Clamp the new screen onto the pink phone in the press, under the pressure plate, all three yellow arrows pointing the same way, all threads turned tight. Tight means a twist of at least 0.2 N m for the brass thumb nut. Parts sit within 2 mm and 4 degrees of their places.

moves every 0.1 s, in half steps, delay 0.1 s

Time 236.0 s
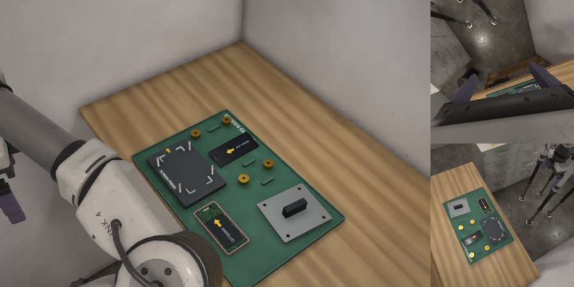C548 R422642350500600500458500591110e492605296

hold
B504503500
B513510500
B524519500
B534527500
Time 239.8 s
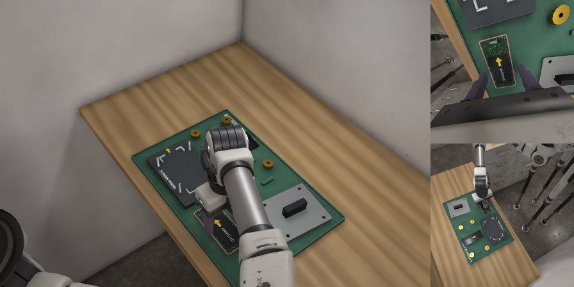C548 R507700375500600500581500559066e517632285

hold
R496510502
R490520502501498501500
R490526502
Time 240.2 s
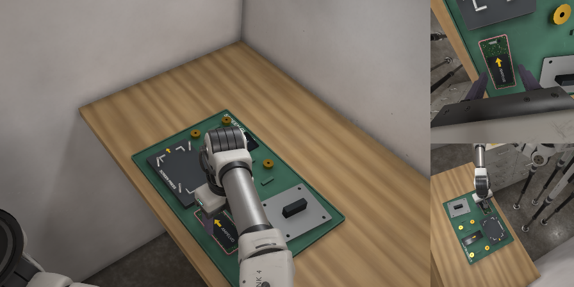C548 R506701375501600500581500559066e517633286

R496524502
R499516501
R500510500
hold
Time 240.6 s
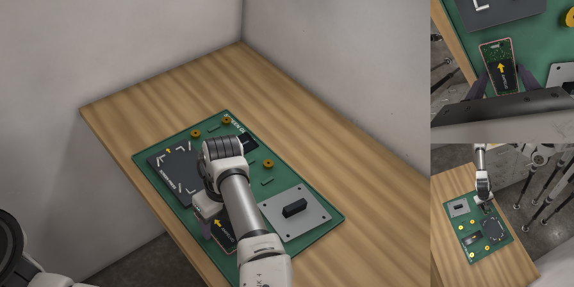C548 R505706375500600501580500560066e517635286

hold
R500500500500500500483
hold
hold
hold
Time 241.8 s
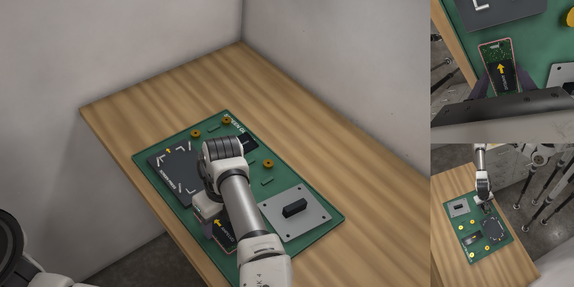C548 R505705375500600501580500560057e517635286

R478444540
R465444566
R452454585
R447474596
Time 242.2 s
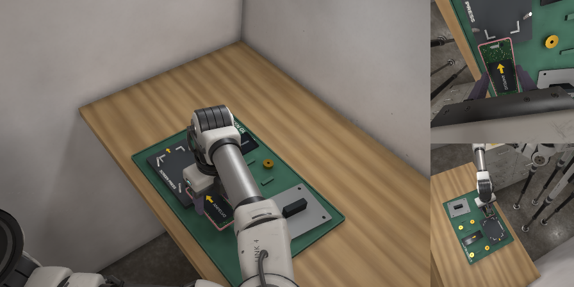C548 R499694386500600500580500560057e518630295

R446492597
R447508593
R452518585
R466530562
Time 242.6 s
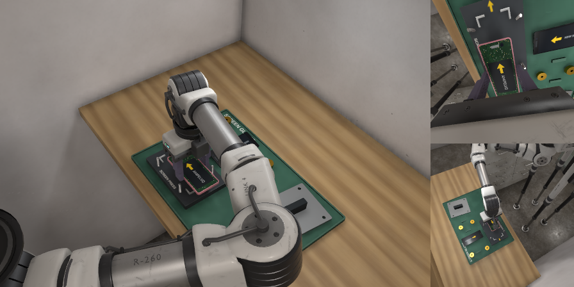C548 R488694406500600500580500560057e519628319

R480536536501502499500
R490530516
R499518504
hold
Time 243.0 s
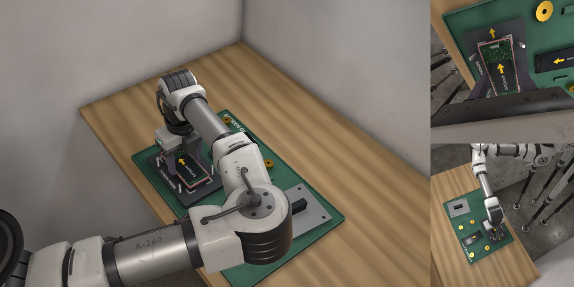C548 R484700413500600500581500559057e517632330

hold
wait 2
R500504500
R499508499
R499510499
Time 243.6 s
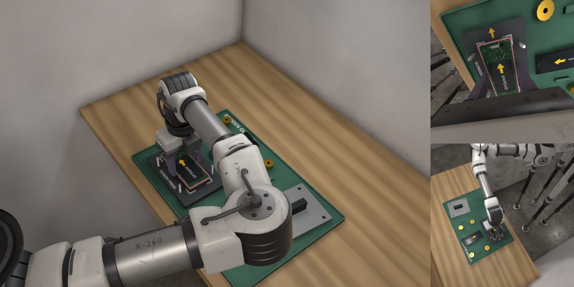C548 R484701413500600500581500559057e518632330

R501508499
R501506499
hold
hold
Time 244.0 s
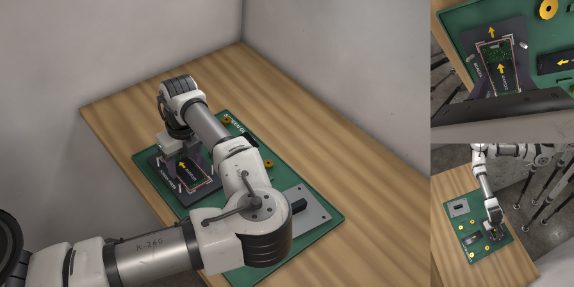C548 R484703413500600500581500559057e518633329

R500500500
hold
hold
R500500500500500500510
R500500500500500500507
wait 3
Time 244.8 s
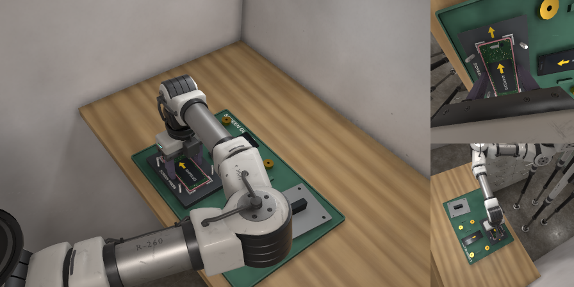C548 R484703413500600500581500559068e518633330

hold
R500494500
R500484500
R506468503501492501461
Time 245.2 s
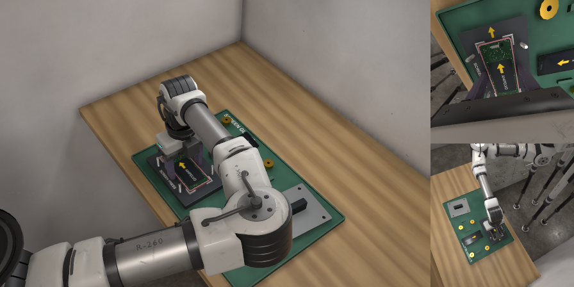C548 R484702413500600500581500559064e518633329

R513450510503480503500
R526454516503460503500
R543474527506434503500
R553492534509418503500
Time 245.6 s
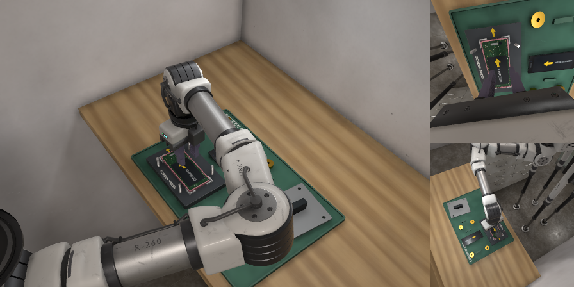C548 R487694415499600502570499571025e517630328

R559498537511410503500
R559500537513408501500
R560500538513408498500
R560504538514408497500
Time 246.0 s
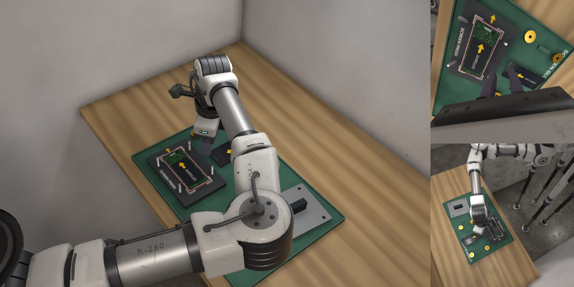C548 R499692422494600508514493599025e518635329

R557512535515410495500
R547526529513426495500
R533540520510448496500
R519542512506470497500
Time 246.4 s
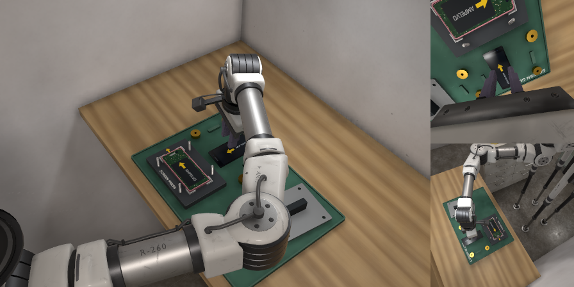C548 R511695430490599513453484587025e518640332

R509532505
R501516501501496499500
hold
R500500500500500500500
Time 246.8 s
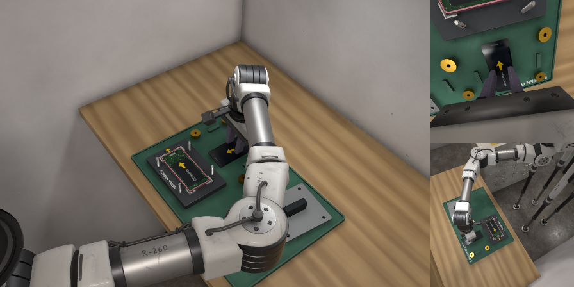C548 R513702432489598514441482579025e517645333

hold
hold
R500504500
R500510500500502500500
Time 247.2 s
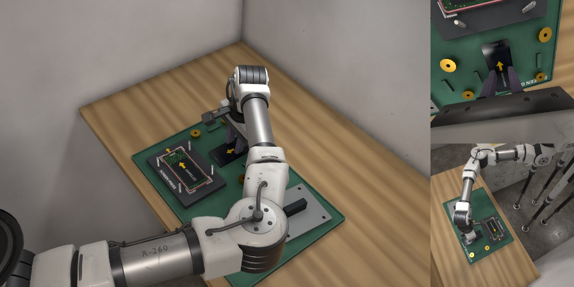C548 R513702432489598514441482579025e517645333

R501512501
R501512501
R500508500
hold
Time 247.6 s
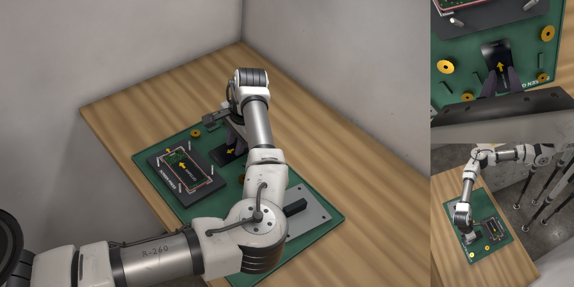C548 R514704432490598514442482579025e517646333

R497502503
R493502507
R488500516
R485498519
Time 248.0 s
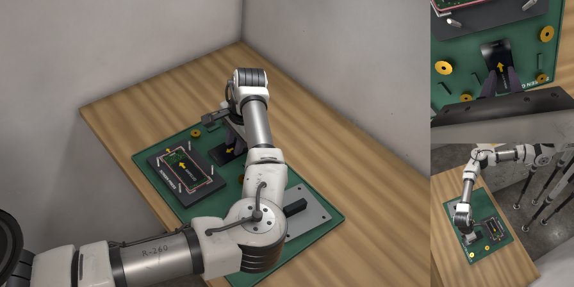C548 R513704433490598515442482579025e517646334

R488500516
R492500512
R495494509
R496488504500500500537
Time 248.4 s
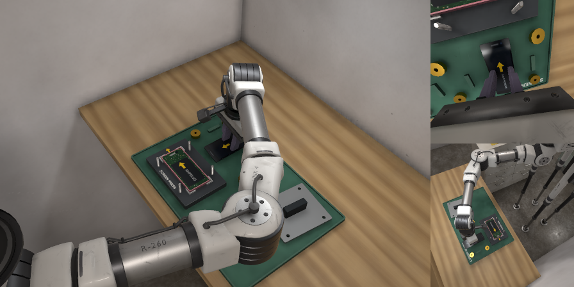C548 R511703436490598514442482579025e516645337

R500488500494500494500
R501494499486500489500
R501498499481500488500
R500500500481500488500
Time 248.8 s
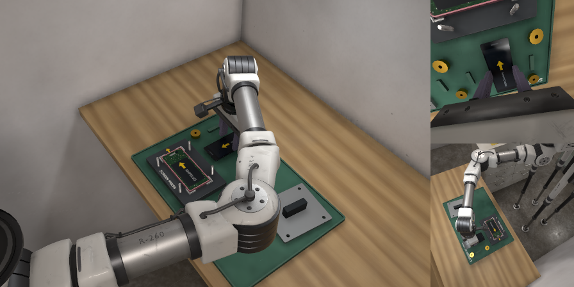C548 R511702436494600508441491580051e515642340

R501500499488500492500
hold
hold
hold
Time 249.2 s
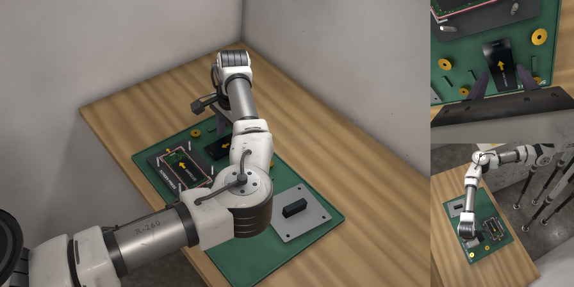C548 R511702436499600501441499581062e513640345

R499506501
R497514500
R499514499
R500508500
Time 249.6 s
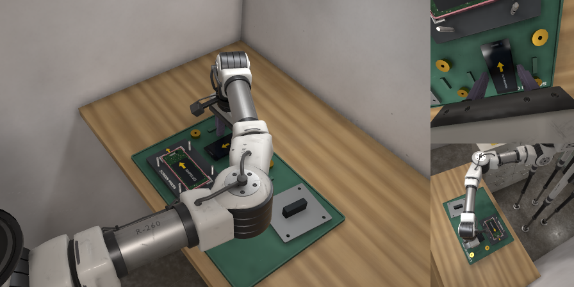C548 R510704436499600501441499581062e513641345

hold
R500502500
R500502500501498499485
hold
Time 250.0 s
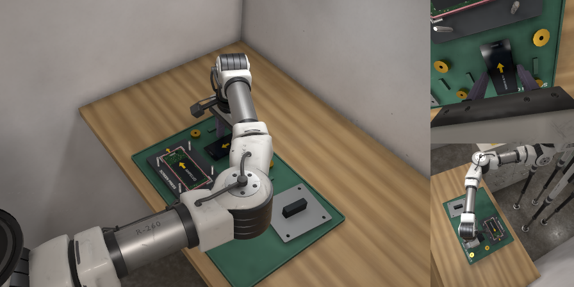C548 R510704436499600501441499580062e513641345

R500500500500500500500
hold
hold
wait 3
R500490500
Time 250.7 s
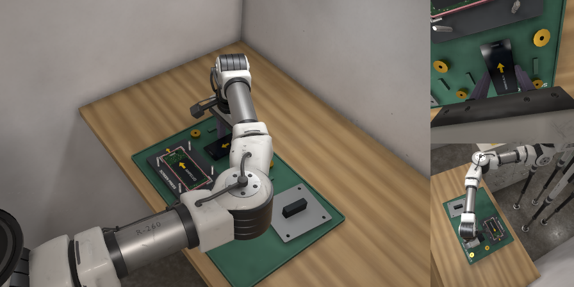C548 R510704436499600501440499580053e513641345

R497476497500504500500
R488454489500520500500e504484490
R478438482500538500500
R465446470500560500500
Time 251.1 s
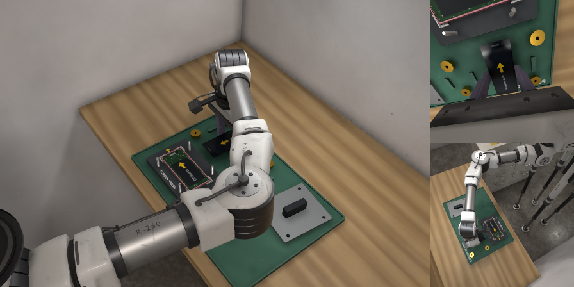C548 R509699435499600501445499584053e514639344

R454464461499578501500
R448484456499586501500
R448494456499590501500
R447500455500590500500
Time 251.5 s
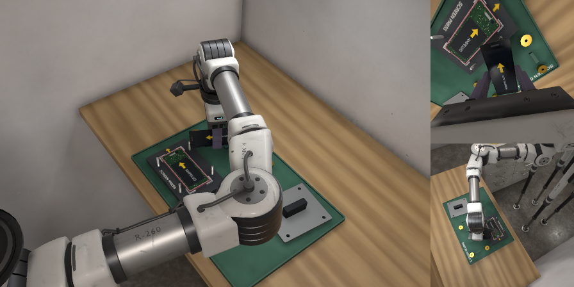C548 R500691427500600501495499600053e516634337

R448500456500590500500
R450506457500588500500
R452516460499580501500
R464530471499560501500
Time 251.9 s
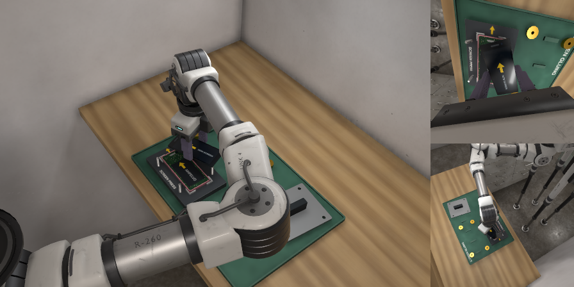C548 R489691417500600501558499582053e517631331

R478540482500538500500
R491536492500518500500
R499522499
R500510500
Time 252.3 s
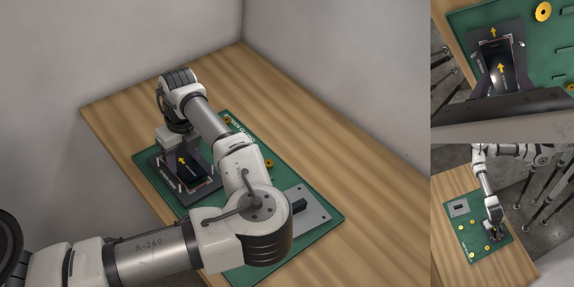C548 R484699413500600500580500560053e518632329

hold
R500500500
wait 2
R500504500
R500508500
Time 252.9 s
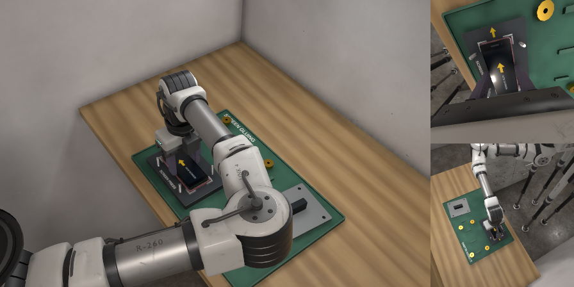C548 R484700413500600500580500560053e518633329

R500508500
hold
hold
R501498501
R501496501
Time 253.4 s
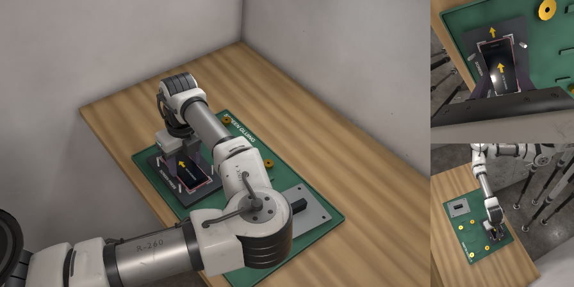C548 R484701413500600500580500560053e518634329

R500498500
R500502500
hold
R500502500
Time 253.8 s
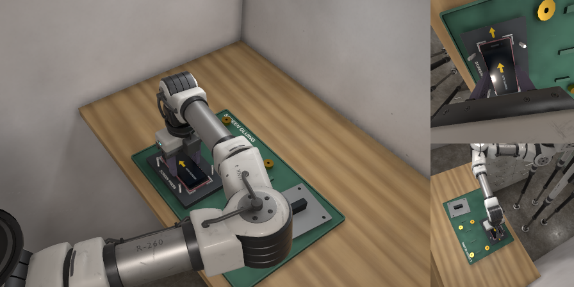C548 R484701413500600500580500560053e518633329

hold
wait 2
R500500500500502500510
R500500500500502500506
hold
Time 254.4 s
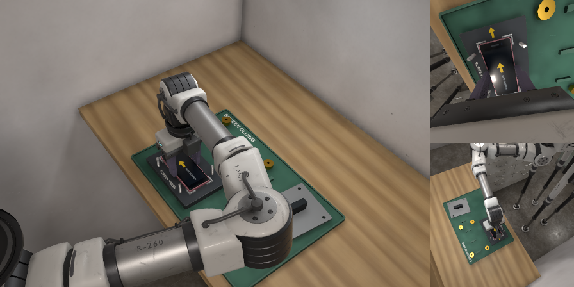C548 R484701413500600500581500559053e518634329

hold
R500498500
R500490500500498500500
R504480498500496500471
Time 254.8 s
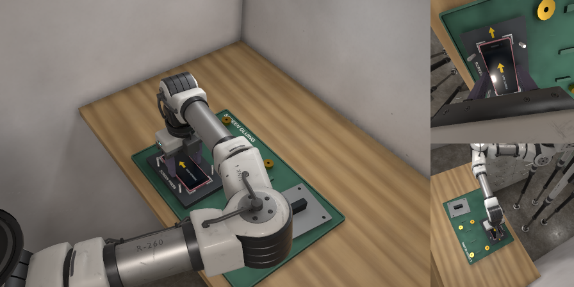C548 R484701413500600500581500559059e518634329

R521468490500486500500
R541462481500474500500
R567472470501456501500
R588490460500442500500
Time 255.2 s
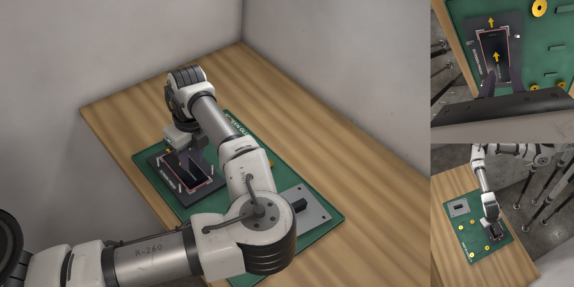C548 R490694410500600501571499570030e518631325

R599500454500434500500
R602500454500430500500
R602500454500430500500
R602500454500430500500
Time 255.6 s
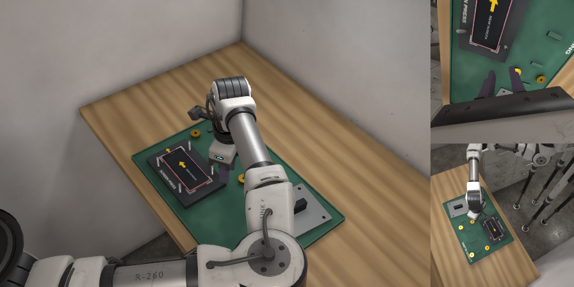C548 R511693401499600501530499596030e520632311

R605500454500430500500
R602500454499430499500
R597502457499432499500
R587502461500438500500
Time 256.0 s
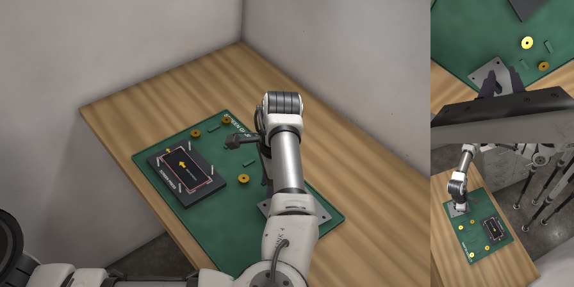C548 R534693391499600501479499598030e520635302

R564504470500456500500
R538508481500474500500
R517510491500488500500
R506510497500496497500
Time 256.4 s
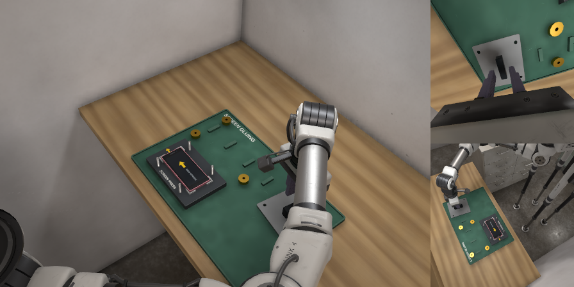C548 R546695385499600501452498588030e520636298

R500508500
R499504501500500500500
hold
hold
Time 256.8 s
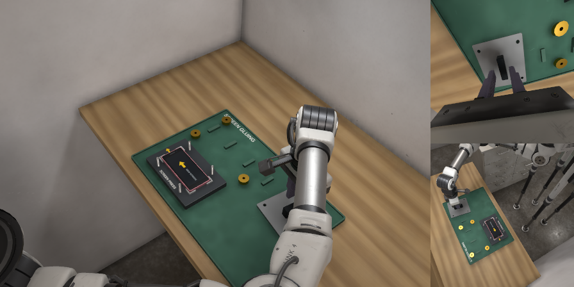C548 R546696385499600501451499587030e520637298

R500512500
R499524501
R500530503
R501528501
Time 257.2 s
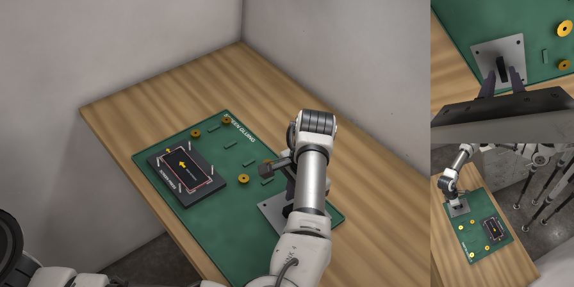C548 R546699386499600501451499587030e520638298

R500520500
R500512500
Re500508500
hold
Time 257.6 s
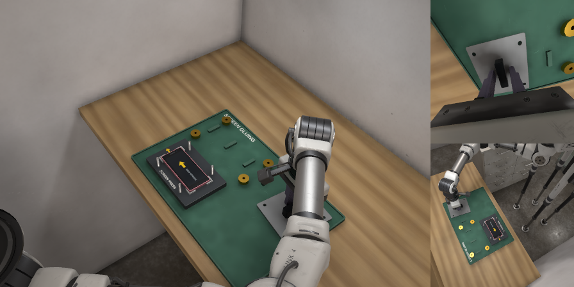C548 R546703386499600501451499587030e520640299

hold
R499498499499500499478
R499500499
hold
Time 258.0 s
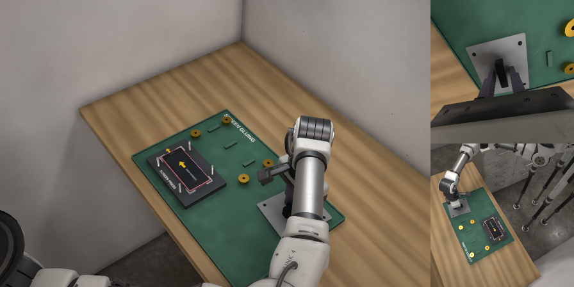C548 R546703386500600501451499587030e520641299

hold
hold
hold
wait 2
R499492501
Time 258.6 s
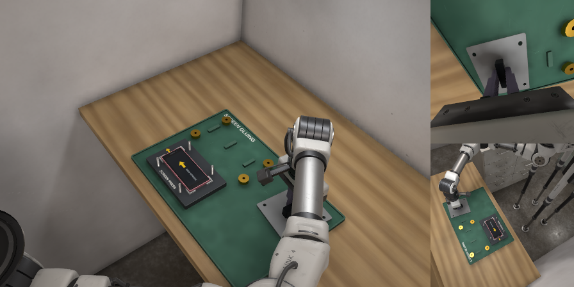C548 R546703385500600501451499587015e520641299

R496480502500502500500
R480454509500512500500
R461438518500528500500
R434440531500544500500
